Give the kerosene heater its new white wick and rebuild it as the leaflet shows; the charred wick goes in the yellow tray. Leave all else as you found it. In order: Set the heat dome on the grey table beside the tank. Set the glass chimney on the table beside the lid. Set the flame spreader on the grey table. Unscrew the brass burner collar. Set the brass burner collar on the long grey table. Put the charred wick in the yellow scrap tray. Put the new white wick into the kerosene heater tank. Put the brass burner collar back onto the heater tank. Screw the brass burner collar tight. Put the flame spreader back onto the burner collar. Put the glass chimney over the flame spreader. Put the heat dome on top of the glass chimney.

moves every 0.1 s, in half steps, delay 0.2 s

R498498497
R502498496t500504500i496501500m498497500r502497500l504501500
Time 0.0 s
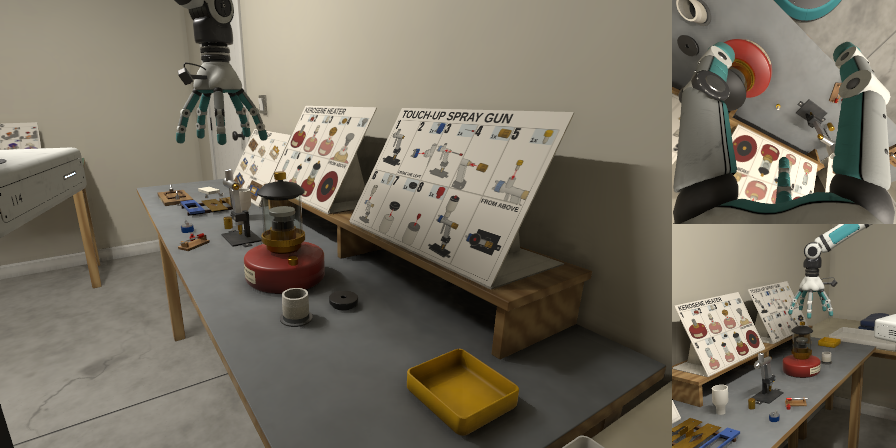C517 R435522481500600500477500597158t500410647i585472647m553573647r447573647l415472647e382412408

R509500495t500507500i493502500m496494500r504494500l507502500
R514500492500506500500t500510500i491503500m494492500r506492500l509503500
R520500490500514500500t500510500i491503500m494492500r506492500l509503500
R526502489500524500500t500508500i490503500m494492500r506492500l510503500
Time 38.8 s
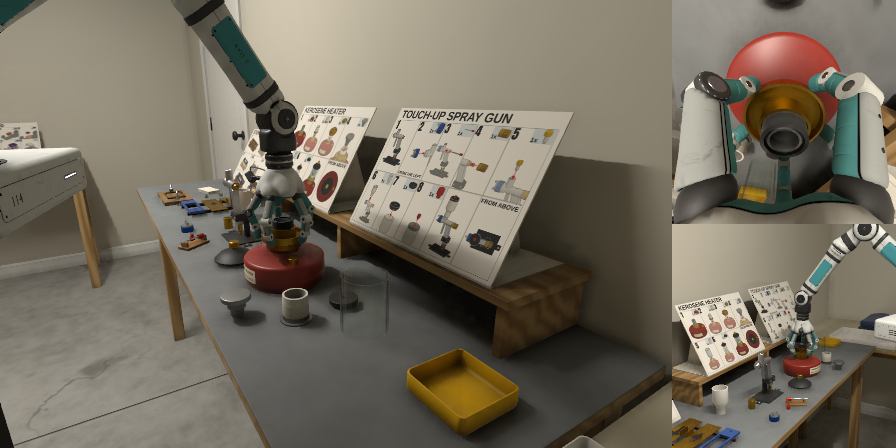C517 R467576470500600500600500497095t500444647i554482646m533545647r468544647l448483647e415436427

R498498497500474500500t500525494i467511491m480472490r519473491l532511490
R498498497500448500500r519474491
R498498497500420500500t500523494i468509491
R499498498500404500500l530510491
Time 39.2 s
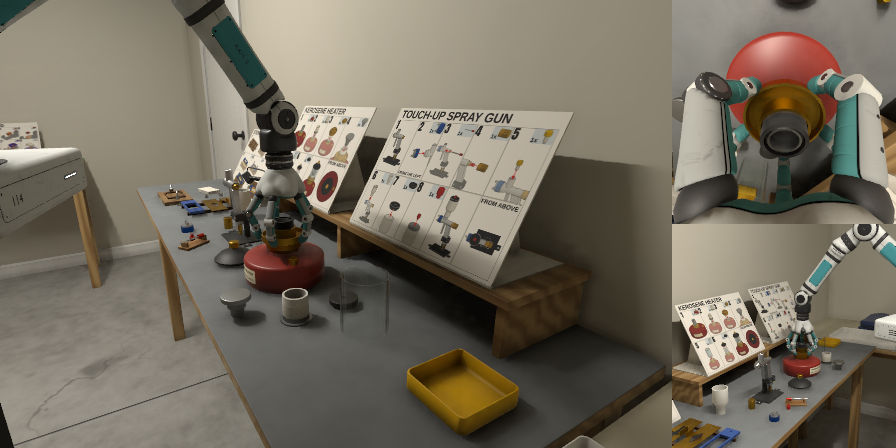C517 R467576470500600500599500512090t500447646i552484646m531544646r469543646l450484646e415436427

R499498498500398500500m482473491r519475491
R498498497499398498500
R498498497500398500500
R498498497500398500500t500521495i469508492r518475492l529509492
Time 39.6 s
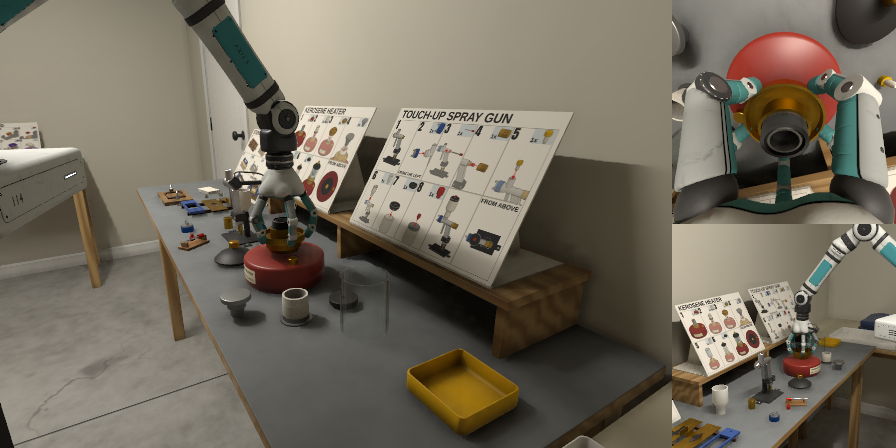C517 R467576470500600500566500575090t500447646i552484646m531544646r469543646l450484646e415436427

R498498497500400500500
R498498497500400500500
R498498497500398500500
R498498497500398500500
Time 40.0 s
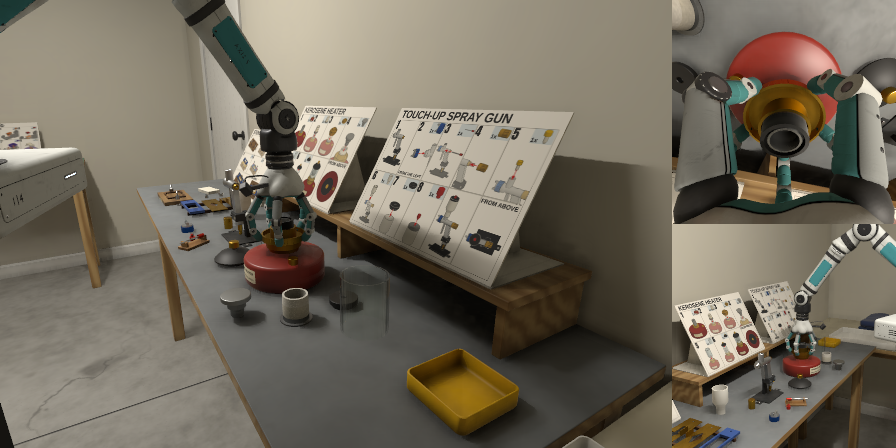C517 R467576470500600500484500599090t500447646i552484646m531544646r469543646l450484646e415436427

R498498497500400500500
R498498497500400500500
R498498497500398500500
R498498497500398500500
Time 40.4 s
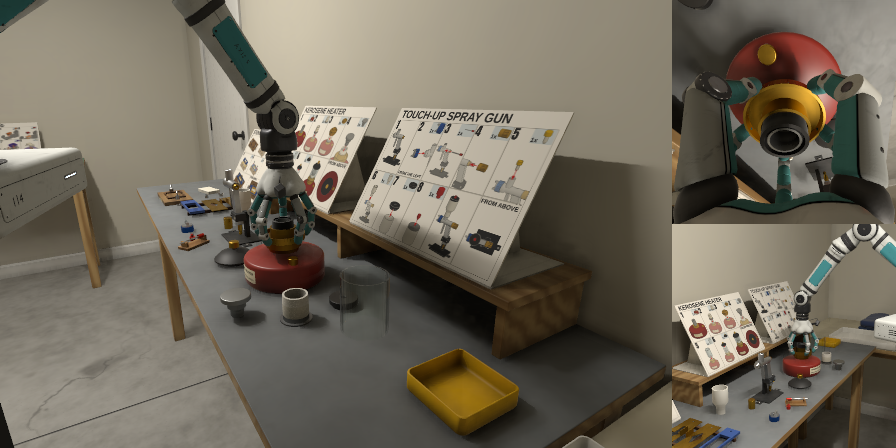C517 R467576470500600500426500567090t500447646i551484646m531544646r469543646l450484646e415436427

R498498497500398500500
R497500495500400500500
R497500495500416500500
R498498497500438500500
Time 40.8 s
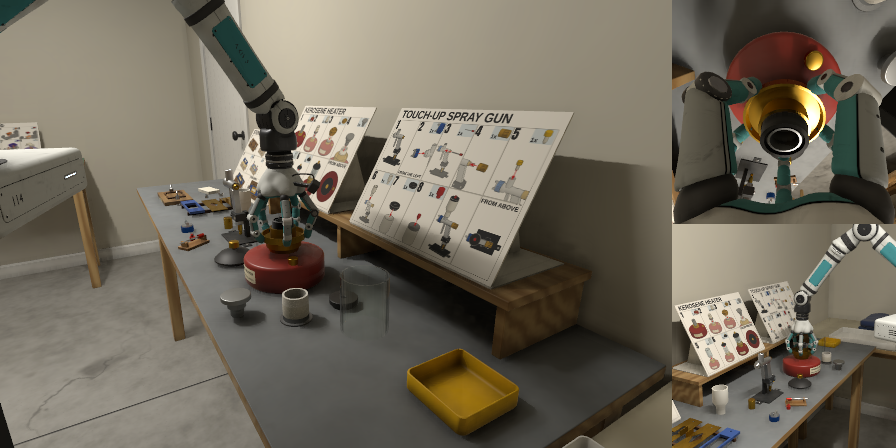C517 R467576470500600499400500494090t500447646i551484646m531544646r469543646l450484646e415436427

R498496497500464500500t500522494i468507491m483473491r520476491
R498492497
R500490496
Rt500523495i468508491m482473491l530510491
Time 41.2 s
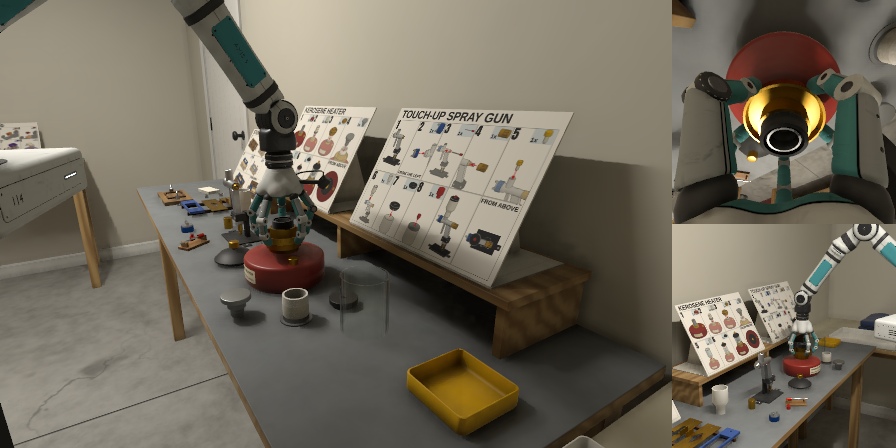C517 R467575470500600500410500456090t500447646i551483646m532543646r469543646l450484646e415436427

R499496498
hold
R499496498
R499484498m481473491r518475492l530509491
R499466498
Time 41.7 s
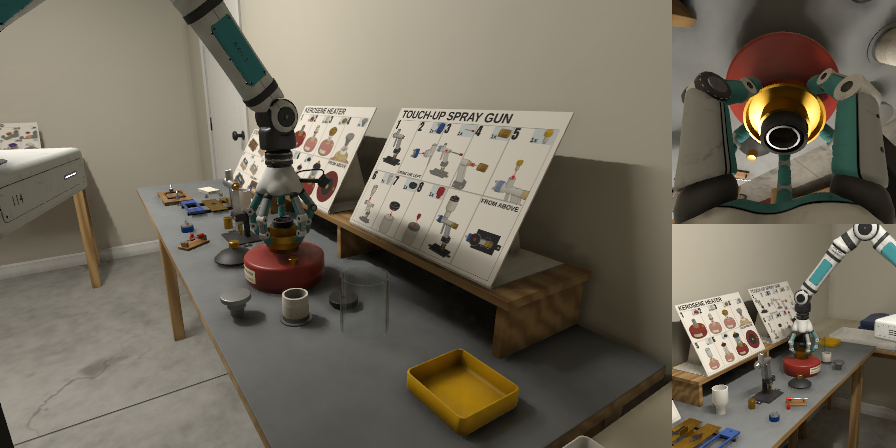C517 R467575470500600499410500456090t500447646i551483646m532543646r470543646l450484646e415436427

R499444498500502500500
R498428497501508502500
R499428494500512500500
R498438489500514500500
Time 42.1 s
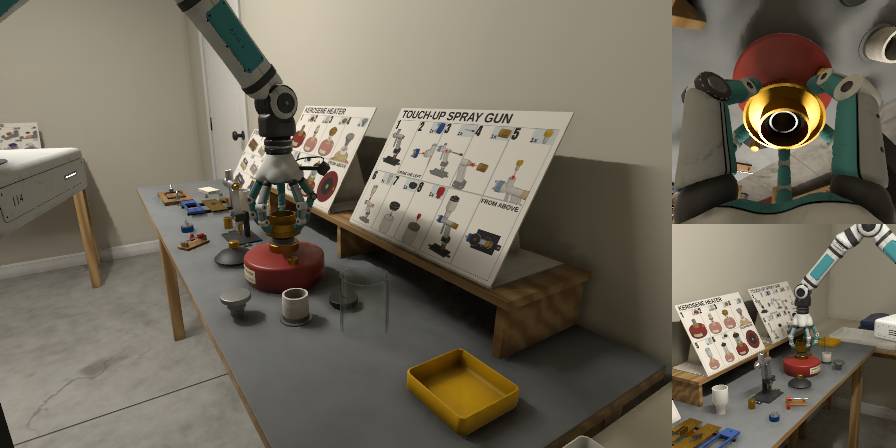C517 R467564470500600500409500459090t500447646i551483646m532543646r469543646l450484646e410430423

R500456477500516500500
R501472460500516500500
R504490437500516500500
R506506417500516500500
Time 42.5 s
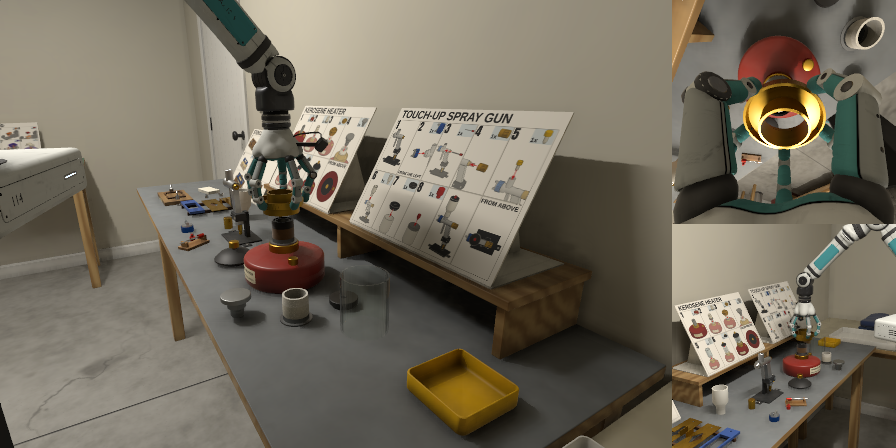C517 R467554465500600500405500470090t500447646i551483646m532543646r469543646l450484646e406425417

R506518405500514500500i468509491l531508491
R505528401500514500500
R504534399500516500500
R504538399500516500500
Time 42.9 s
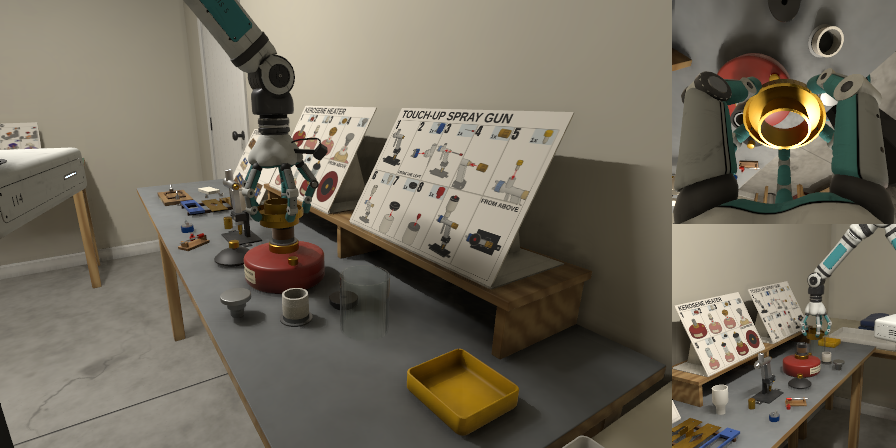C517 R469558445500600500402500481090t500447646i552483646m532543646r469543646l450484646e407422410

R505540401498516501500
R505542404497516499500
R505546404499516498500
R505548404500516500500
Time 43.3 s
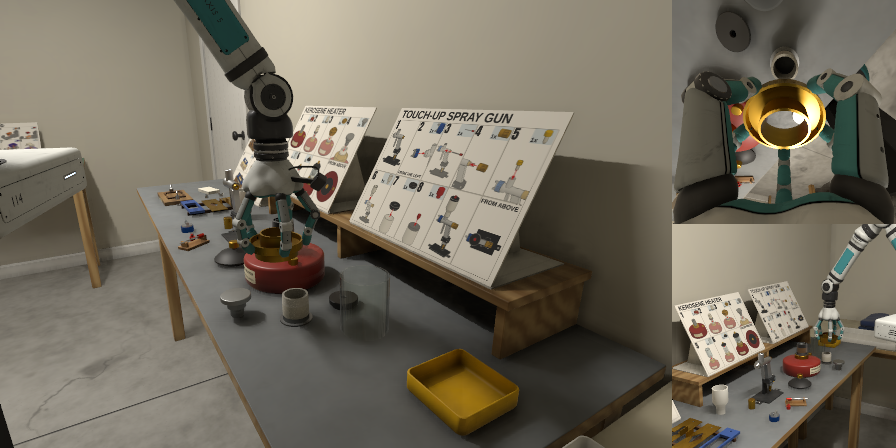C517 R470568424500600500400500494090t500447646i552483646m532543646r469543646l450484646e412424403

R505552408500516500500
R504556414499516498500
R503560423497514499500
R501562436497514499500
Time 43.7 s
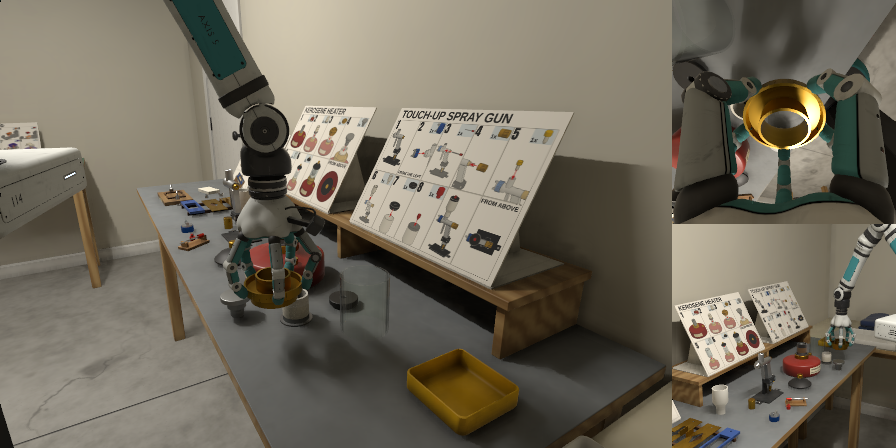C517 R471578406499600501400499505090t500447646i552483646m532543646r469543646l450484646e419427397

R502556457499514498500
R501548478499512498500
R499534491
R499520498500502500500
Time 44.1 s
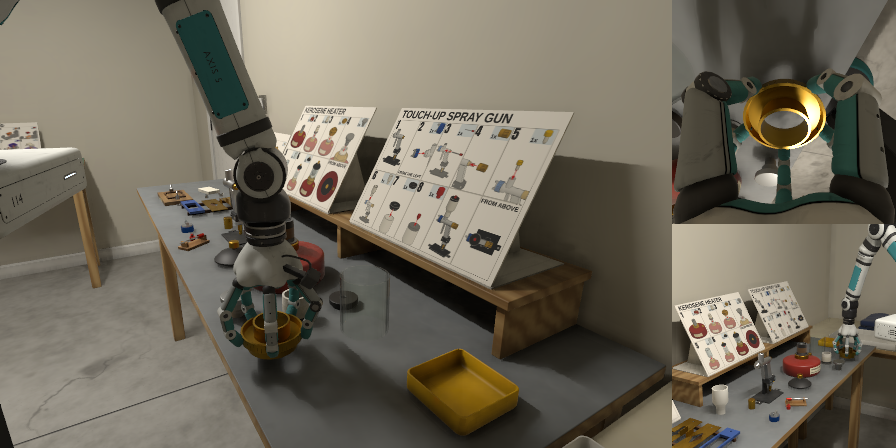C517 R472593394500600500401500516090t500447646i552483646m532543646r469543646l450484646e431437391

R497508499
hold
Ri467508491r518475492
hold
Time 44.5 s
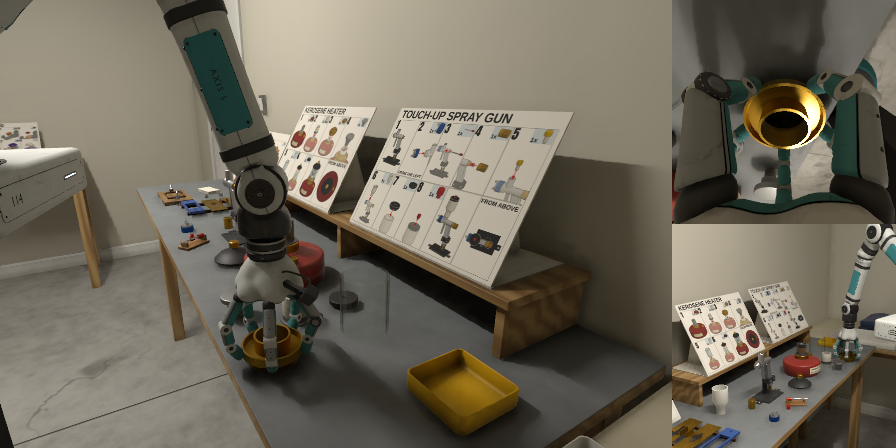C517 R472596393500600500402500517090t500447646i551483646m532543646r469543646l450483646e433439391

R499500498t500520496i472507493m484476493r516478493l526507493
Rt500508498i488503498m493490498r507491498l511503498
R499498498t500499500i500500501m500500501r500500501l500500501
Ri501500500m500501500r500501500l499500500
R499498498r500501500
Rt500499500m500500499
Rt500498500i501499500m501501500r499501500l499499500
Rt500494500i505498500m504504500r496505500l494498500
Rt500494500i507497500m504505500r495506500l492497500
Rt500496500i504499500m503504500r497504500l494498500
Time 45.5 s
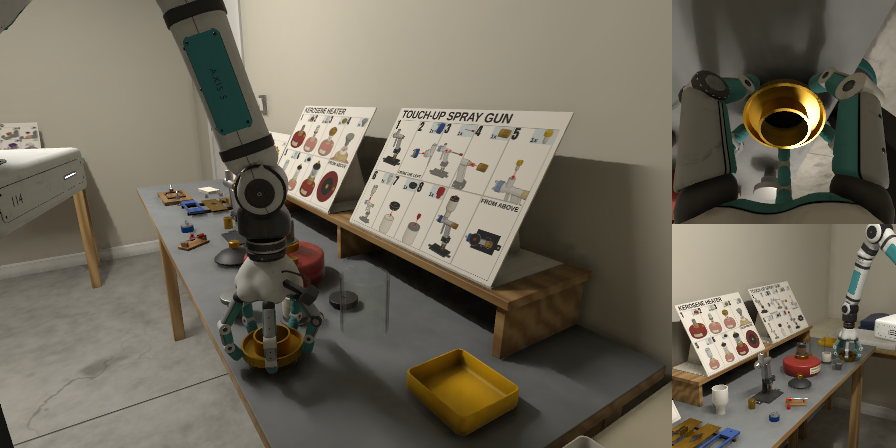C517 R472596393500600500402500517099t500442646i555482647m534546647r467546647l446482647e433439391

R500496500t500499500m501502500l498500500
R500484500
R497468499i499500500
R496450500500496500500
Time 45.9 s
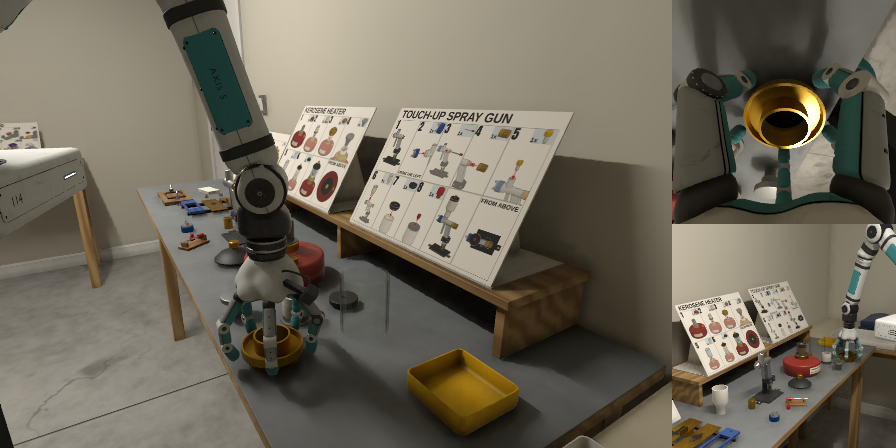C517 R472595393500600500402500517107t500438646i559481647m536550647r464550647l441481647e432439391

R498434504500490500500t500502500m499499500r501499500l501500500
R498430515500486500500t500505500i496501500m497496500r503496500l504501500
R496436533500482500500t500508500i493502500m495494500r505493500l507502500
R495444557500480500500t500510500i490503500m494492500r506492500l510503500
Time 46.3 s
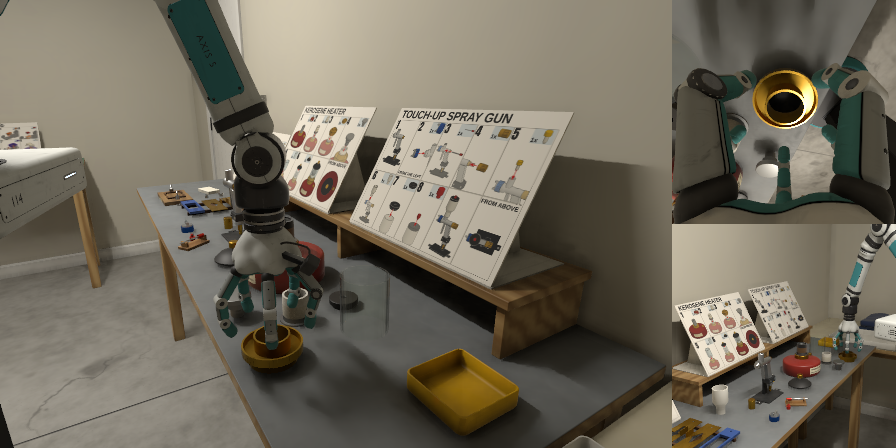C517 R472583394500600500401500512106t500439646i558481647m536549647r464549647l441481647e425432390

R495448576500480500500t500511500i489504500m493491500r507491500l511504500
R493456589501482502500t500511500i489504500m493490500r507491500l511504500
R493466596501482502500t500511500i489504500m493490500r507491500l511504500
R492472598501480502500t500504500i494502499m496495499r504495499l506502499
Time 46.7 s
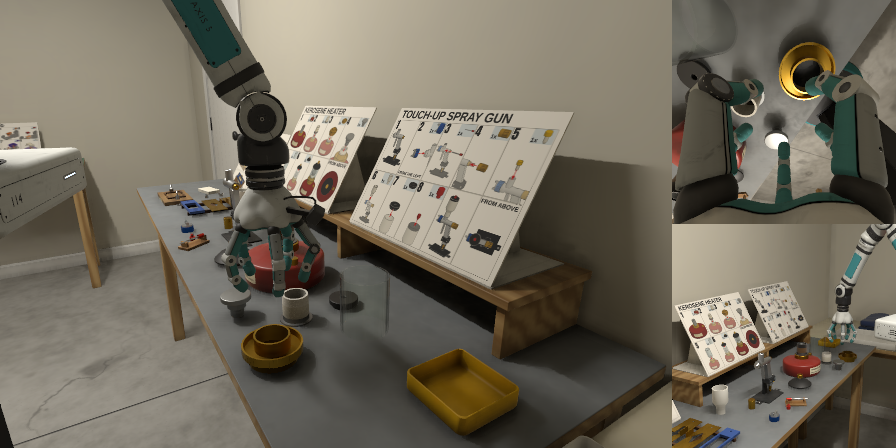C517 R471571409500600499400500498082t500451646i548484647m529540647r471540647l452485647e416424396

R490472600503480501500t500500501i499500500m500499500r500499500l501500500
R490472600502480499500t500501500i499500500m499499500r501499500l502500500
R492472598502480499500t500503499i496501499m498497499r502496499l504501499
R492474598501482502500t500512496i484505495m490486495r510486495l516505495
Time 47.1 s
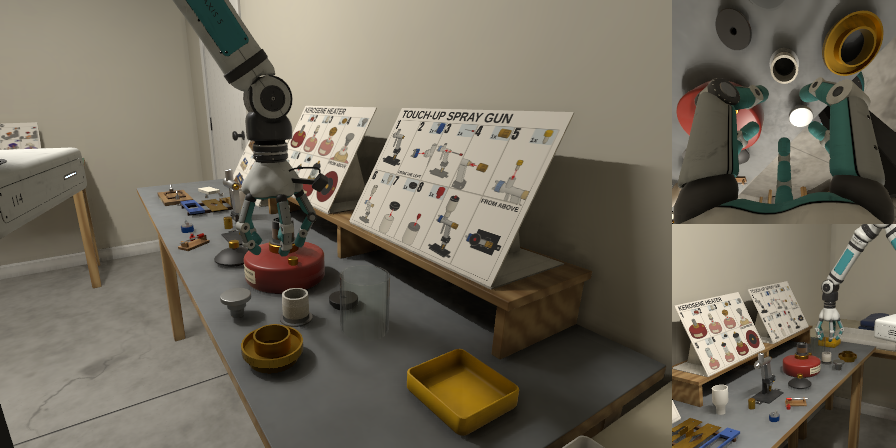C517 R469564434500600499402500481068t500458647i541487646m525534646r475534646l459487647e410423407

R492474598501482502500t500501500i499500500m499499500r500499500l501500500
R492478594503480501500t500502500i497501500m498497500r502497500l503501500
R492482587502480499500t500495502i506498503m504506503r496506503l494498503
R494488571502484499500
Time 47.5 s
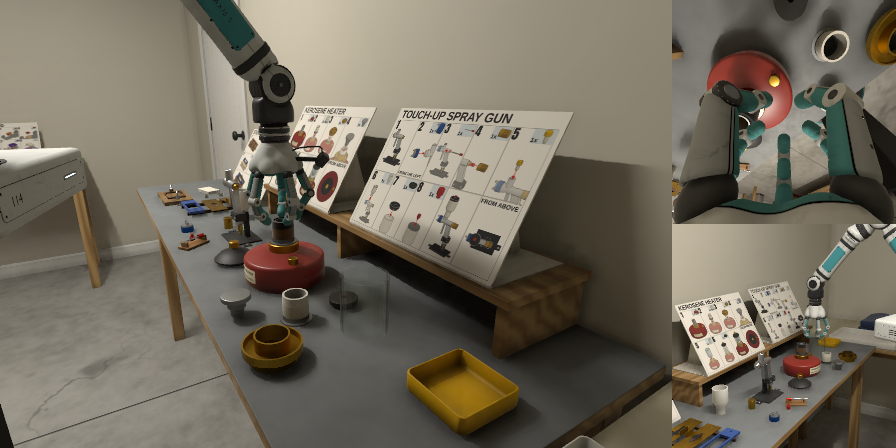C517 R468559456500600499406500466055t500463645i534489645m521528645r479528645l466489645e408425415

R496496554501488502500l497499501
R498504532501492502500
R497512514
R497510502502500499500
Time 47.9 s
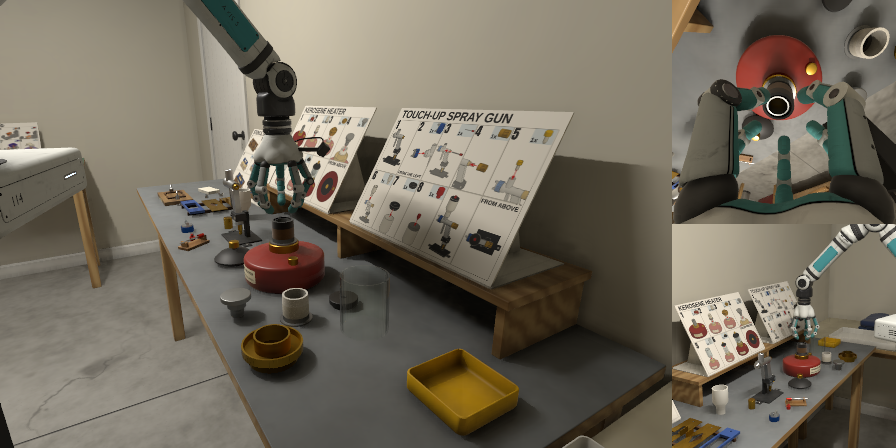C517 R467558469500600499410499457062t500460646i537488647m523532647r477531647l463488647e408427420

R499504498
hold
R498500497
R498500497
hold
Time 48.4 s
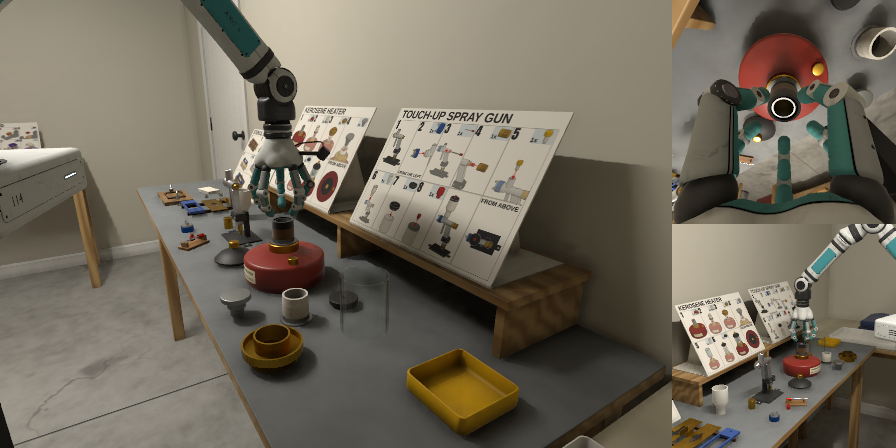C517 R467560470500600500410500457063t500460646i537488647m523532647r477532647l463488647e409429422

hold
R499506498
R499516498t500501500i499501500m499499500r501499500l501501500
R499526498t500504500i495502500m497496500r503496500l504502500
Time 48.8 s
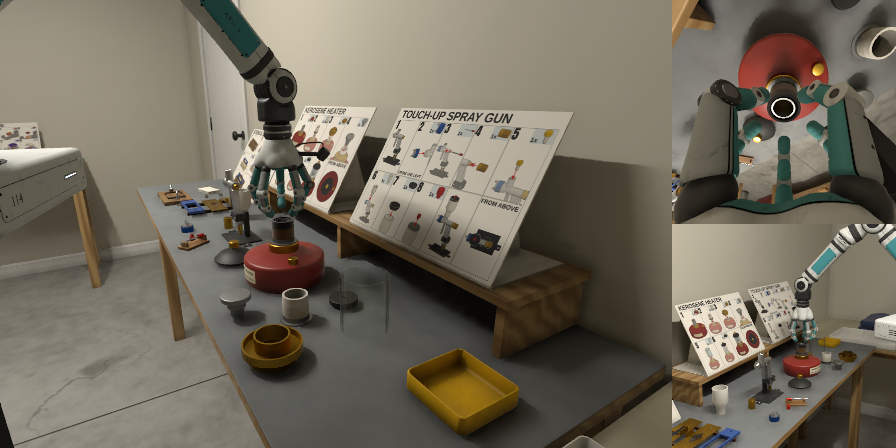C517 R467561470500600500410500457063t500460646i537488647m523532647r477532647l463488647e409429422

R498532497t500508500i492503500m495493500r505493500l508503500
R498530497t500510500i490503500m494491500r506491500l510503500
R499520498t500510500i494502500m497495500r503495500l505501500
R499510498t500505500i494502500m497495500r503495500l505501500
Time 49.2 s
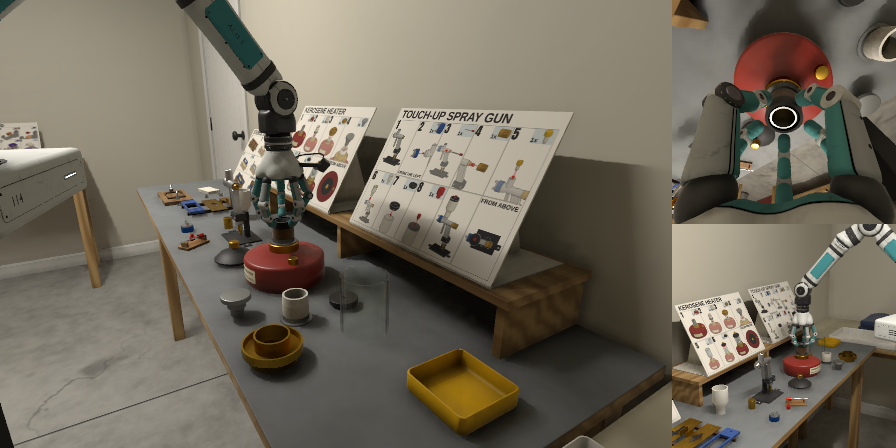C517 R467567470500600500410500457051t500466646i532490647m520527647r480527647l468490647e412431424

R498506497t500502499i494502498m496495498r504494498l505501498
Rt500507496i487503494m492489494r509488494l512504495
Rt500512494i481506490m488484490r512484490l518506491
Rt500513494r513484490
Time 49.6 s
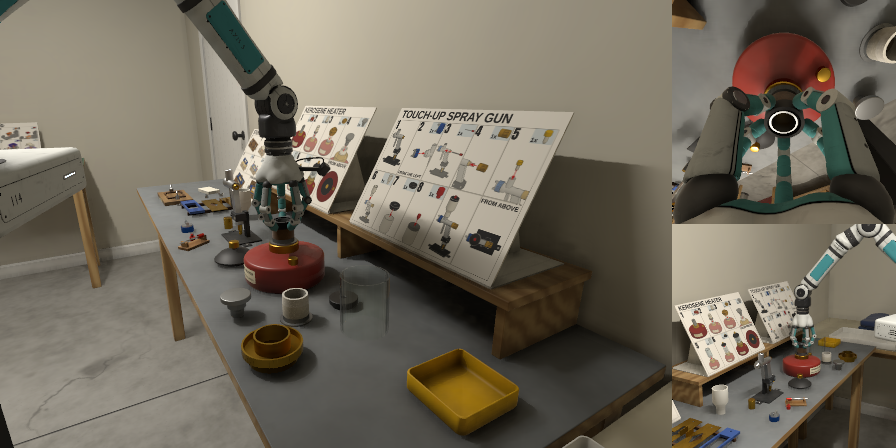C517 R467569470500600500410500457044t500470647i529491647m518524647r482524647l472491647e413433425

hold
R498502497t500512495r512485491
R498490497
R498474497
R499448498500504500500
R498430497500508500500
